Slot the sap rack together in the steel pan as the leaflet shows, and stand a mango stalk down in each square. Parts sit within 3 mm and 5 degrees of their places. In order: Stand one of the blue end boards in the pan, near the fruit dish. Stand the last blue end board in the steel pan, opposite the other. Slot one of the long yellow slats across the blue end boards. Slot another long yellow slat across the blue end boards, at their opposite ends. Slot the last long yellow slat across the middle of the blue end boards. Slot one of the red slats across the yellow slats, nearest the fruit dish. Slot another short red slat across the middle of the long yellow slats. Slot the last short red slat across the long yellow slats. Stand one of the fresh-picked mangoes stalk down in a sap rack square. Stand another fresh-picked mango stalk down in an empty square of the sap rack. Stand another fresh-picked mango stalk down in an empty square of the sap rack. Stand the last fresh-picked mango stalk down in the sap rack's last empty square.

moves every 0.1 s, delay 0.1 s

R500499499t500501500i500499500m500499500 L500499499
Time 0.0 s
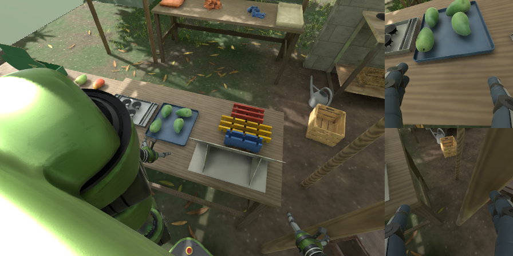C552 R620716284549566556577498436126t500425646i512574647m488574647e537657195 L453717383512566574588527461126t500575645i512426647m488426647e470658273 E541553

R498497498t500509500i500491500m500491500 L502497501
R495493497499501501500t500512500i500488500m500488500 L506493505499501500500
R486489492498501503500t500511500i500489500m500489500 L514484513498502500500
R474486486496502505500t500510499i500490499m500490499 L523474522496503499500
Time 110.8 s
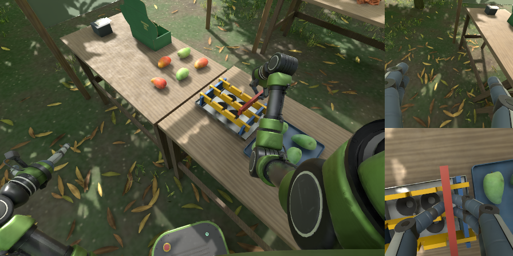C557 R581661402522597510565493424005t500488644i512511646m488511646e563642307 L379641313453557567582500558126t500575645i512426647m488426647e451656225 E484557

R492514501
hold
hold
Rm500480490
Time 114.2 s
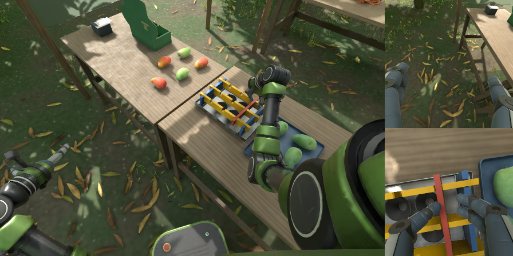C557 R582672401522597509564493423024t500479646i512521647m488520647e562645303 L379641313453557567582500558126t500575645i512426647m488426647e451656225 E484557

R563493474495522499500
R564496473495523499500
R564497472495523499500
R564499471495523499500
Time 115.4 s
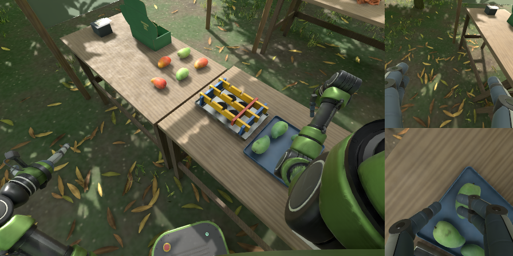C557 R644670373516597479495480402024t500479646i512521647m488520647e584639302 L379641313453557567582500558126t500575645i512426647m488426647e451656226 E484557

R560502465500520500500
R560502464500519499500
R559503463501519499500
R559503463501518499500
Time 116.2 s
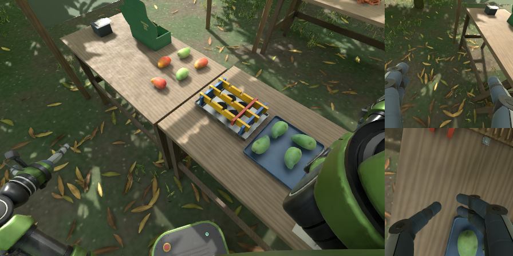C557 R683673349506597475454480413024t500479646i512521647m488520647e603630297 L379641313453557567582500558126t500575645i512426647m488426647e450656226 E484557

R555504457503514495500
R554504456503513494500
R552505455504512493500
R550506454504511492500
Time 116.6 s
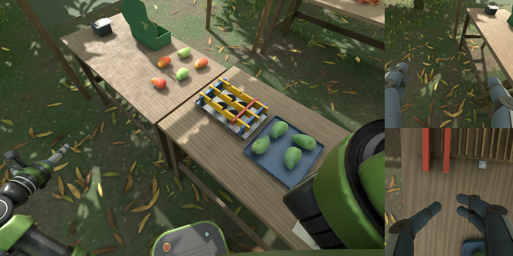C557 R702675335506597477439485422024t500479646i512521647m488520647e612625293 L379641313453557567582500558126t500575645i512426647m488426647e450656226 E484557

R545508454504508491500
R539508457504506490500
R527510466503503491500
R517509477502501493500
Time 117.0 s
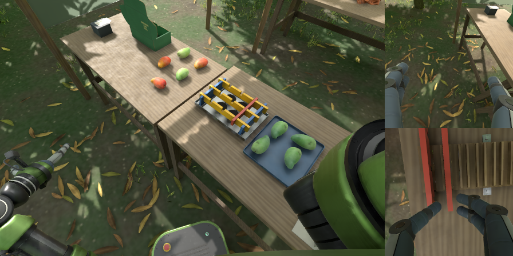C557 R716677322511597480431493428024t500479646i512521647m488520647e618622286 L379641314453557567582500558126t500575645i512426647m488426647e450656226 E484557

R507507487
hold
hold
hold
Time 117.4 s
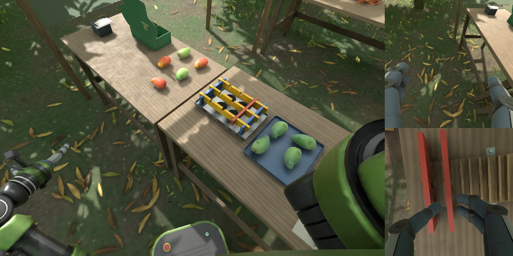C556 R723680315518597482429500429024t500479646i512521647m488520647e619623283 L379641314453557567582500558126t500575645i512426647m488426647e450656226 E484557

hold
R500504499
R500509499
R500516500
R499520500
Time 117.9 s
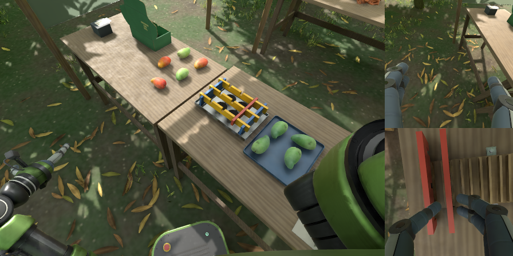C556 R723681315518597482429500429024t500479646i512521647m488520647e619623283 L379641314453557567582500558126t500575645i512426647m488426647e450656226 E484557

R499521499
R499517499
R499510499
R499504499
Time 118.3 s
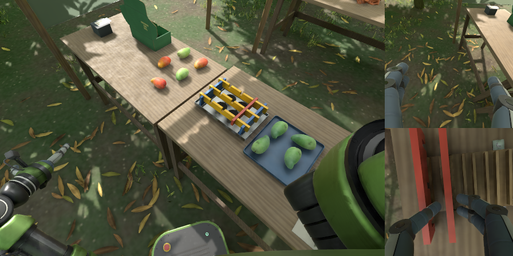C556 R723689315518597482429500429024t500479646i512521647m488520647e620621284 L379641314453557567582500558126t500575645i512426647m488426647e450656226 E484557

hold
hold
hold
Rt500506500i500494500m500495500
R500500499
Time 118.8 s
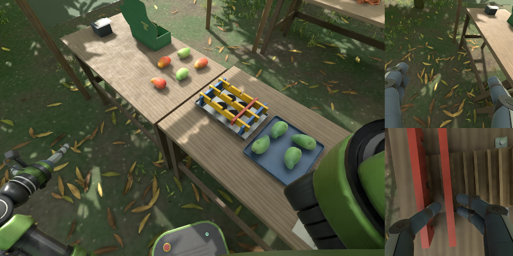C556 R723690315518597482429500429024t500479646i512521647m488520647e620621284 L379641314453557567582500558126t500575645i512426647m488426647e450656226 E484557

R499501499t500506500i500494500m500495500
Rt500506500i500494500m500495500
R499500499t500506500i500494500m500495500
R499500499t500506500i500494500m500495500
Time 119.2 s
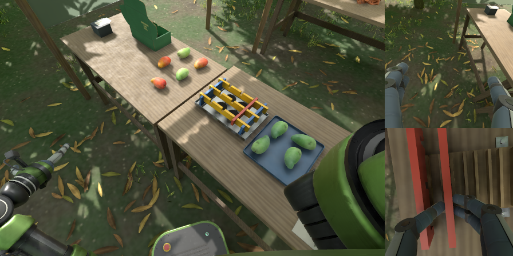C556 R723691315518597482429500429010t500487646i512514647m488514647e620621284 L379641314453557567582500558126t500575645i512426647m488426647e450656226 E484557

Rt500505498i500495498m500496499
Rt500515492i500488494m500489495
Rt500523486i500482490m500483491
Rt500525485i500480490m500481490
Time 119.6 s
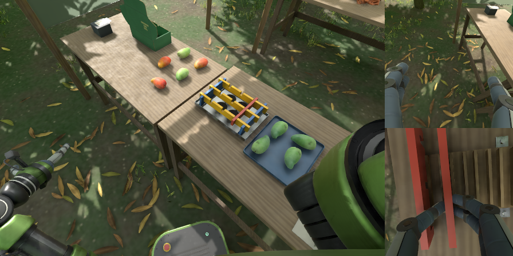C556 R723691315518597482429500429007t500488646i512512647m488513647e620621284 L379641314453557567582500558126t500575645i512426647m488426647e450656226 E484557

R500498499t500523487m500481491
R500496499
R500491499
R499486499
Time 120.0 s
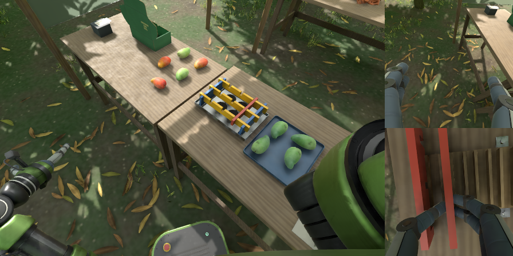C556 R723691315518597482429500429005t500490644i512513647m488512646e620621284 L379641314453557567582500558126t500575645i512426647m488426647e450656226 E484557

R498478501
R496472505500500500500
R492464515499499501500
R487459525497499502500
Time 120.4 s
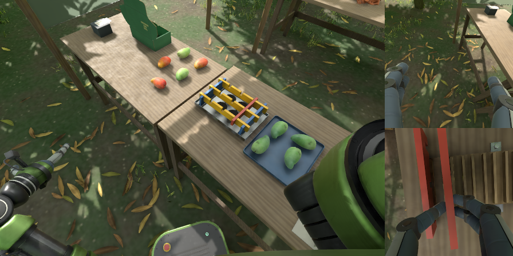C556 R723685316518597482429500429005t500490644i512513647m488513646e619622284 L379641314453557567582500558126t500575645i512426647m488426647e450656226 E484557

R485454535496497503500
R484453539495495503500
R485455539495493504500
R487458535495493504500
